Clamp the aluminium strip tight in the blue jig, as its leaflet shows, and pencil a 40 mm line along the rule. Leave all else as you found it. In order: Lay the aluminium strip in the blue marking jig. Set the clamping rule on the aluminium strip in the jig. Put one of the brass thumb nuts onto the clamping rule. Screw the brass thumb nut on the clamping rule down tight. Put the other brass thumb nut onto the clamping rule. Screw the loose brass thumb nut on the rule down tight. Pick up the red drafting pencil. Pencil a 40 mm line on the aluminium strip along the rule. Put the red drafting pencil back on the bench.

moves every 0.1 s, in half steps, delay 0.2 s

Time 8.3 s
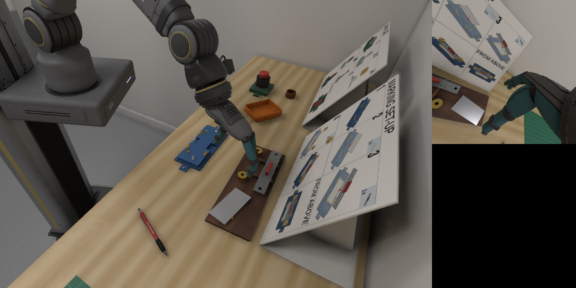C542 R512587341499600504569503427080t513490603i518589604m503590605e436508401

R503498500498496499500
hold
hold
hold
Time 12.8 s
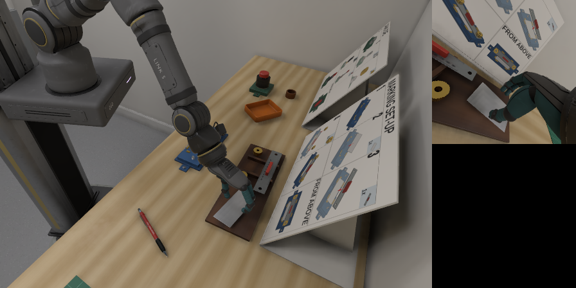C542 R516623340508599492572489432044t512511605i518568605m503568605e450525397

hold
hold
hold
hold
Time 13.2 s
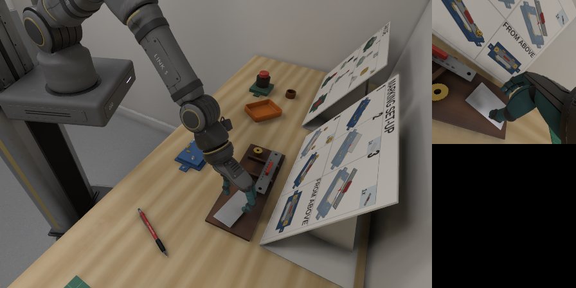C542 R516622340500600500573500432044t512511605i518568605m503568605e448525394

R499508502500498497500
R497518503497494495500t500504499i500497500m500499500
R497526503t500501499i500499500
R497530503498494496500t500505499i500496500m500498500
R499530502t500498500i500501500m500500501
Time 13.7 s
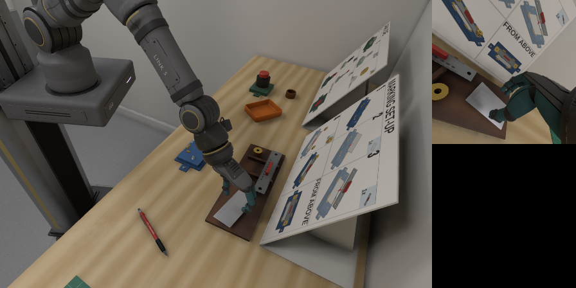C542 R516622340501600500573499432043t512512605i518567605m503568605e448525394

R499528502
R500520500
R500512500t500499500
hold
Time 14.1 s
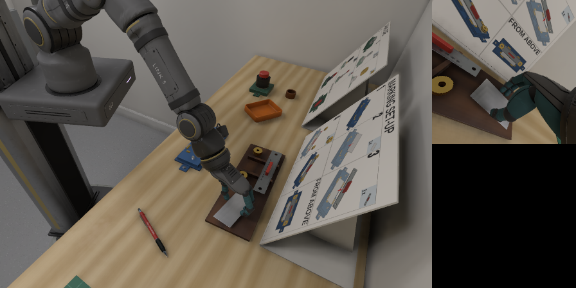C542 R515627340502600499575498434041t512513604i518566605m503567605e448527392

Ri500497500m500496499
Ri500495500m500494499
hold
Ri500495500m500495500
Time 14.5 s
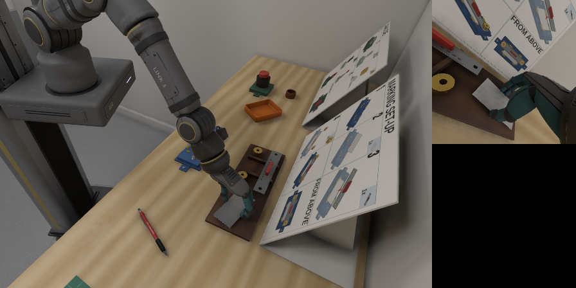C542 R515628340503600499575497434041t512512604i518566605m503566605e449528392

Ri500495500m500495500
hold
Rt500504500i500499500m500499500
Rt501510499i500496499m500498499
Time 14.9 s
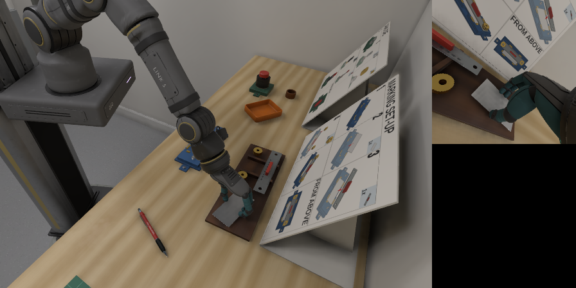C542 R515628340503600499575497434037t513511604i518560605m503562605e449528392

Rt501515498i500493498m500497499
Rt501515498i500492498m500496499
R500500500t501515498
R500492500
R500482500
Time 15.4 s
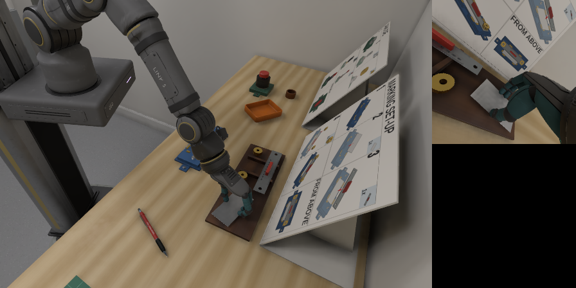C542 R515628340503600499575497434034t512513604i518559605m503561605e449528392

R500470500
R500460500
R500452500
R502450501
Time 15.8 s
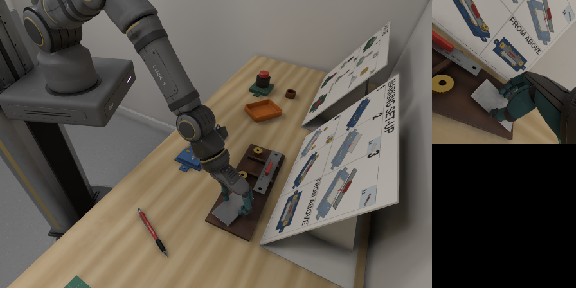C542 R515626340502600499575497434034t512513604i518560605m504561605e448526392

R502462501
R501476498
R500490500
hold
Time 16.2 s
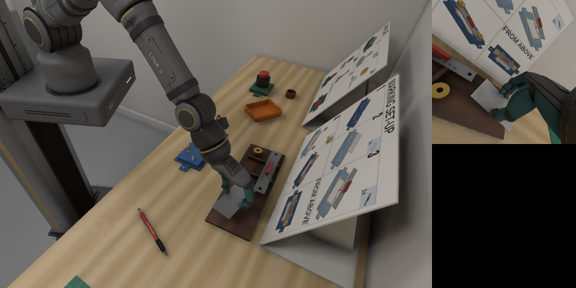C542 R515620341503600499575497434034t512513604i518560605m504561605e446522393

hold
hold
R491494526497498495500
R479488556493494489500
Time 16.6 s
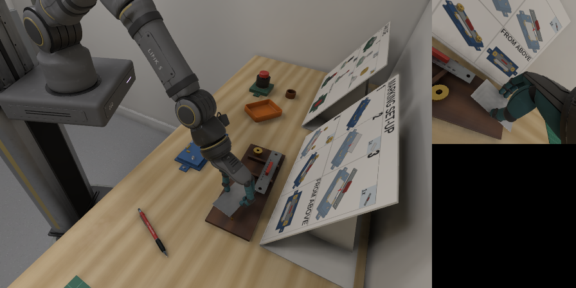C542 R515618341502600499575497434034t512513604i518560605m504561605e445522393

R464478593489490483500
R453472618487486478500
R448470637488484480500
R446478645492484485500
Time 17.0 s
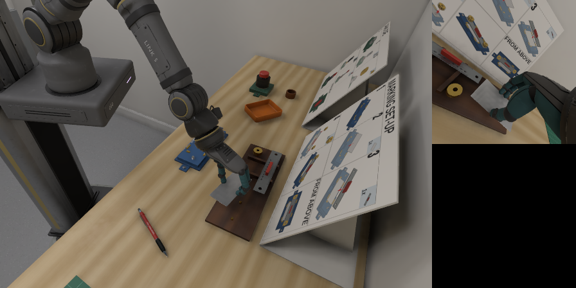C542 R513617348508600495577491437034t512513604i518560605m504561605e444518397

R447496647497484497500
R449518645502482507500
R453538640509482518500
R458550631511484525500
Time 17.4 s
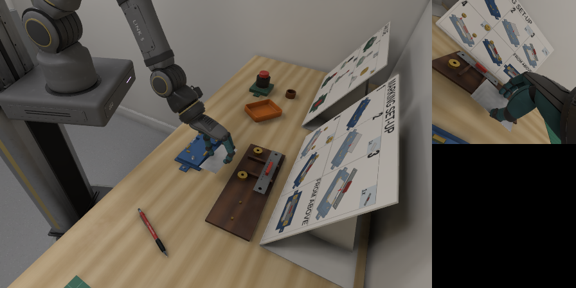C542 R505614369516598492581482444034t512514604i518560605m504561605e440508410

R466548612511486525500
R474540590509490521500
R482524558507492514500
R491514532504496508500
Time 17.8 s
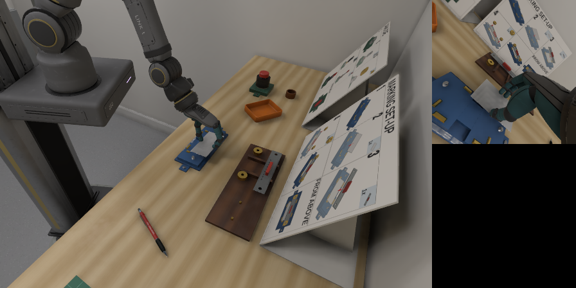C542 R499620389506600497586494450034t512514604i518560605m504561605e440506419

hold
R500502503
hold
hold
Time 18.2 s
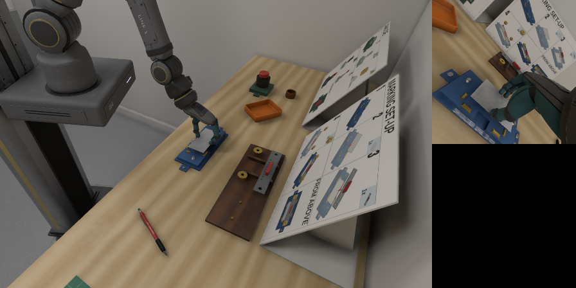C542 R497623394501600499588498452034t512514604i518560605m504561605e440507422

R497506503
R495512506
R494518508
R494520508
R496520505
R497520503
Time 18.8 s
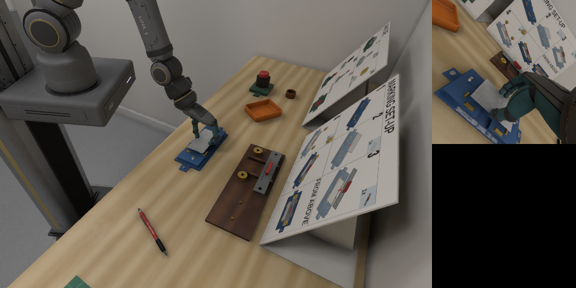C542 R497624395501600499588499452034t512514604i518560605m504561605e441507422

Rt501510498i499496499m500498499
Rt501503500i500502500m500503500
Rt501499500i500507500m500505500
Rt501497500i500507500m500505500
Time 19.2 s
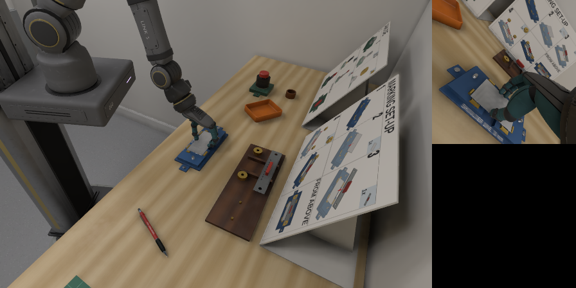C542 R496627396501600499588499452034t512514604i518560605m503562605e443509422

Ri500507500m500505500
Rt500497500i500503500m500502500
Rt500497500
hold
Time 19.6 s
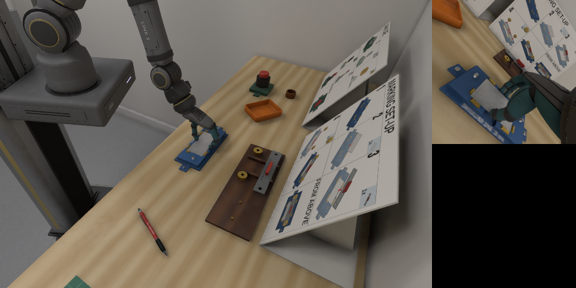C542 R496627396501600499588499452041t513513604i518567605m503567605e443509422

hold
hold
R500478500
R505454497501502498500t500503500i500497500m500497500
R524436484498500493500t500509500i500492500m500492500
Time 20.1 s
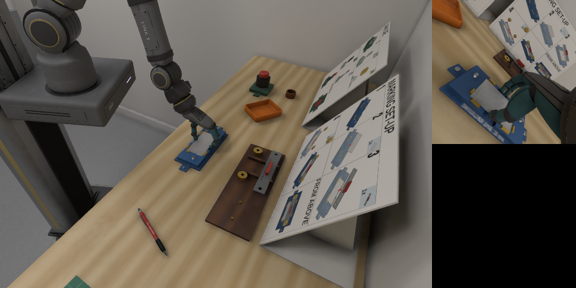C542 R496627396501600499588499452044t513510604i518568605m503567605e443509422

R550434469496500486500t500504500i500498500m500499500
R578442451493498481500t501517497i500490499m500496499
R597452438492498478500t500502500i500497500m500497500
R609462429493498481500t500503500i500496500
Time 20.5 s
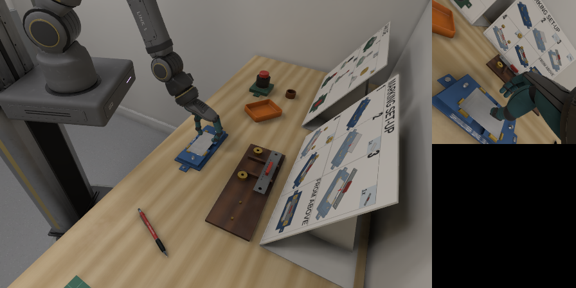C542 R500619394505600498588495452034t513516604i518563605m503563605e439506422

R616472427t499500502i500498501m500496501
R619486427500498497500t500502500i500498500m500499500
R621498427502498507500t501518495i499488497m500494498
R619508427506498515500t500501500i500499500m500498500
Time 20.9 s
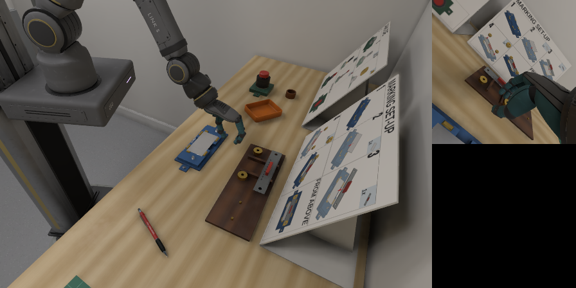C542 R516613384513599495587486453025t513521605i518558605m503559605e442508418

R613512431507498519500
R594512441507500519500
R574510452507500516500
R547506472t500498500
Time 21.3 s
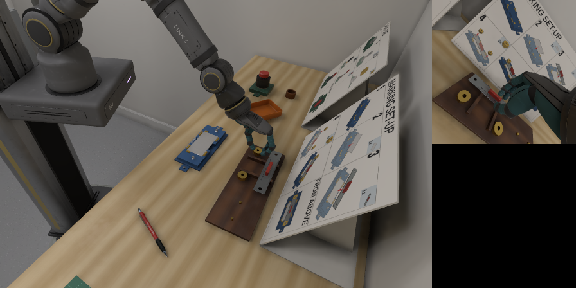C542 R533614373506600498588494454018t513525604i518555605m503557605e450518410

hold
hold
hold
hold
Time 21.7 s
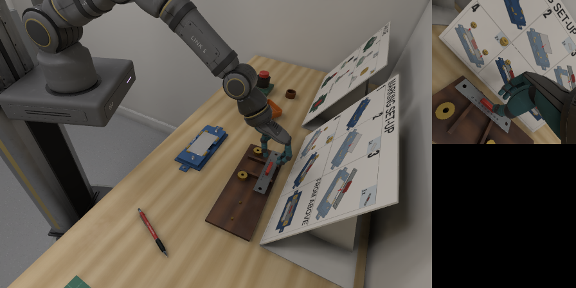C542 R540615369500600500589500453021t513522604i518556605m503557605e455527405

hold
R499518502
R497536503498498499500
R497548503
R496548502
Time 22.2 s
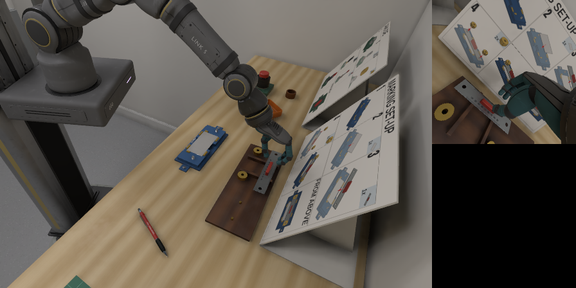C542 R541617369501600500589500454022t513522604i518556605m503557605e455528405

R499540502
R497536500
R500524500
hold
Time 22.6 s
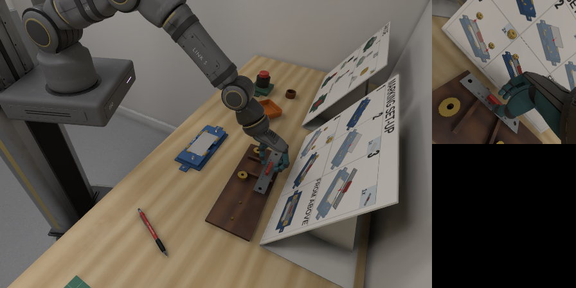C542 R540623369501600500589499454022t513522604i518556605m503557605e457531405

hold
Rt500503500i500497500m500497500
Rt500505500i500495500m500495500
Ri500495500m500495500
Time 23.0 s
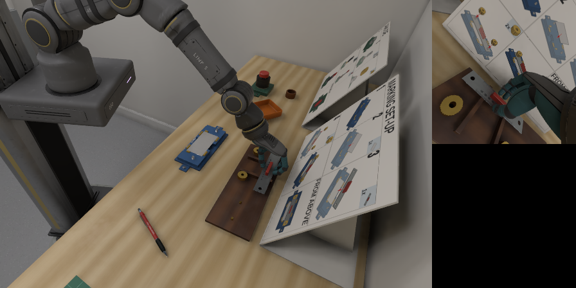C542 R540626369501600500589499454022t513522604i518556605m503557605e457533404

Rt500504500i500494500m500495500
Rt500504500i500494500m500495500
Rt500504500i500494500m500495500
Rt500504500i500494500m500495500
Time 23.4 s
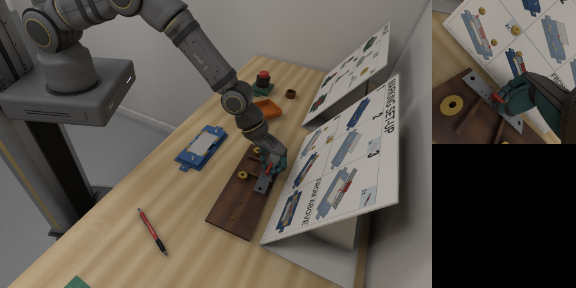C542 R540626369501600500589499454011t513527604i518550606m503551605e457533404

Rt500504500m500495500
Rt500501499i500497499m500499499
Rt500506498i499495498m500499499
Rt501509497i499494497m500498498
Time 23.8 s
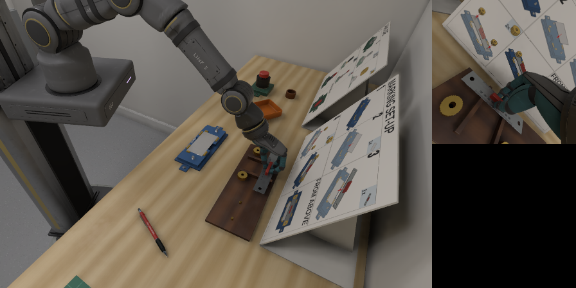C542 R540626369501600500589499454005t513529605i518546606m503547606e457533404

R500490500
R500480500
R500468500
R498460499
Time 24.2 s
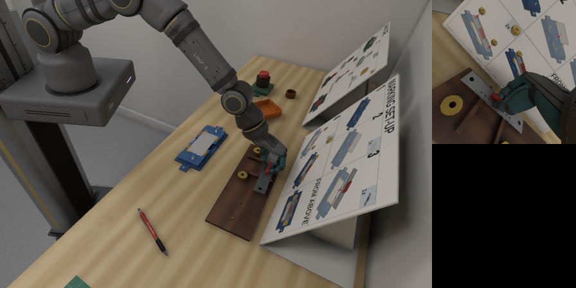C542 R540625369501600500589499454004t513529604i517546605m503547605e457532405

R498454499
R500450500
R500460500
hold
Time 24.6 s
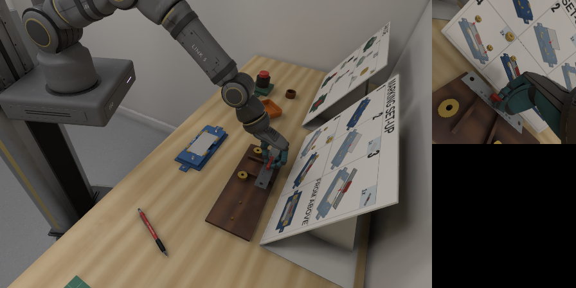C542 R540620369501600500589499454004t513529604i517546605m503547605e456530405

hold
hold
hold
hold
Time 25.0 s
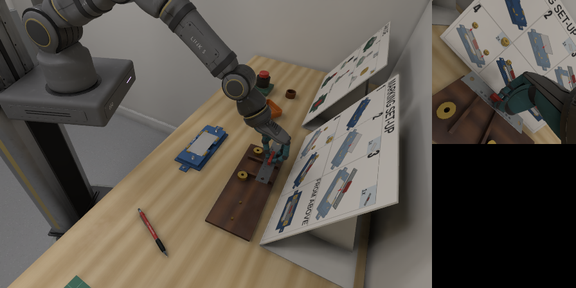C542 R540616369501600500589499454004t513529604i517546605m503547605e455527405

R480496512498502496500
R455492525495502491500
R423486545493502484500
R401482558493502481500
R385484568494504482500
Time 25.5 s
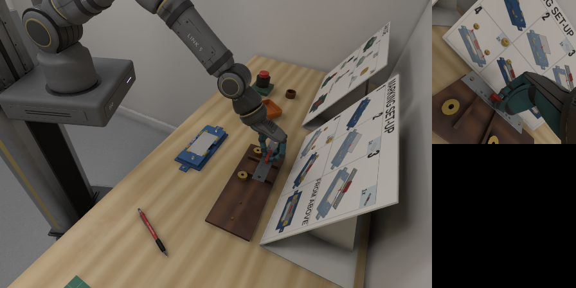C542 R537615371503600499589496454004t513529604i517546605m503547605e454525407

R378490570496504486500
R377508572498504496500
R381526570503504505500
R388542565506504515500
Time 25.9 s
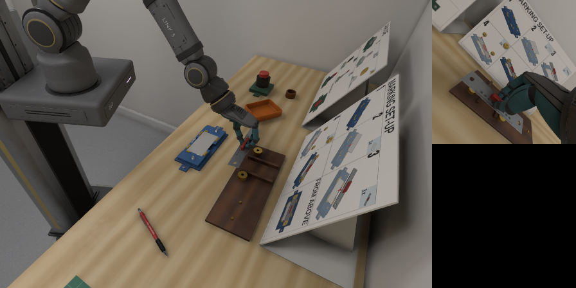C542 R519613382513599495587486453004t513529604i517546605m503547605e444511417

R396548562508504522500
R412544552508502522500
R433534540506502518500
R457522526
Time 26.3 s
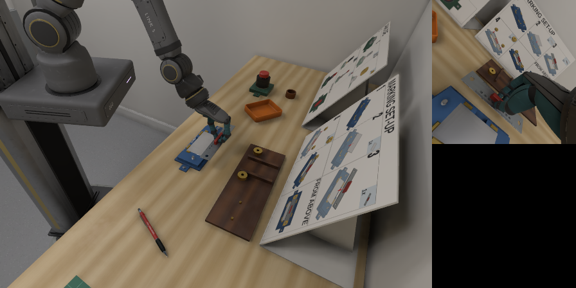C542 R503620392505600498587494451004t513529604i517546605m503547605e441507423

R477512515502502507500
hold
R497502500500500503500
R498500499
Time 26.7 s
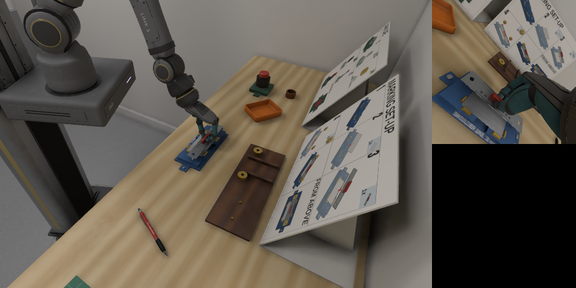C542 R498622395501600499587499450004t513529604i517546605m503547605e441507424

hold
hold
R501506498
R501512498
R501518498
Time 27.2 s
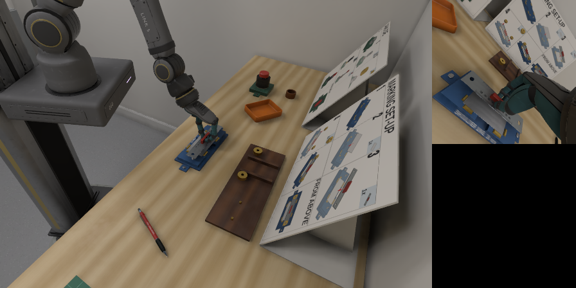C542 R497623395500600499587500450004t513529604i517546605m503547605e441507425

R500518500
R500512500
hold
hold
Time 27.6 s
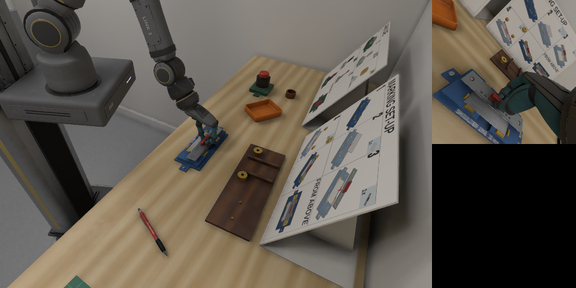C542 R497625395500600499587500450004t513529604i517546605m503547605e443509424

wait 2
R500504500498500499500
R500506500498500496500t500507498i500496499m500499500
Rt500502500i500499500
R500504500t500499500i500501500m500501500
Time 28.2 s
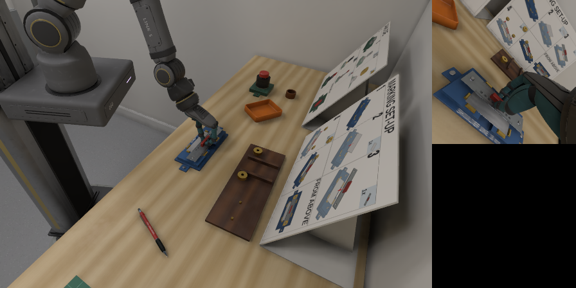C542 R497626395500600499587500450004t513529604i517546605m503547605e443509424

Rt500498500
Rt500498500i500502500m500502500
R498500499t500498500i500503500m500503500
Rt500495500i500507500m500507500
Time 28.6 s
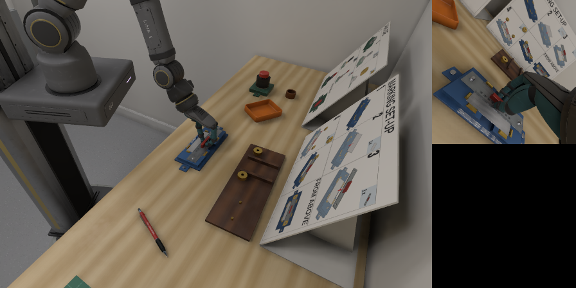C542 R497627395502600498587498450007t512527605i518547606m503548605e444510424

Rt501494500i500508500
Rt501494500i500506500m500505500
Rt500498500
Rt500501500
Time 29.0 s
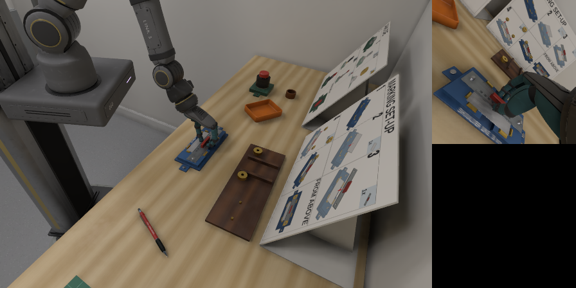C542 R497627395501600498587498450018t513523605i518554606m503554605e444510424

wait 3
R501472498
R506446492498500499500t500498500i500502500m500502500
R525438467498498493500t500492500i500507500m500508500
R550448435495496488500i500508500
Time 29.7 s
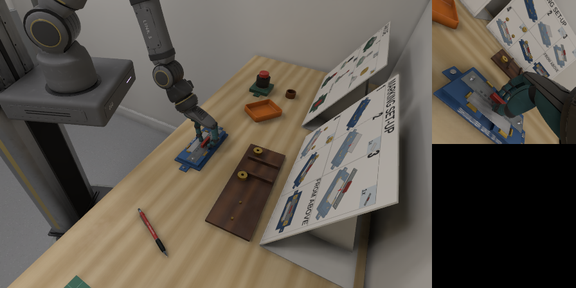C542 R497625395502600498587498450019t513523605i518556606m503555605e442508425

R574468403496494486500
R591484386496492489500
R598494381501492498500
R596502382504492508500
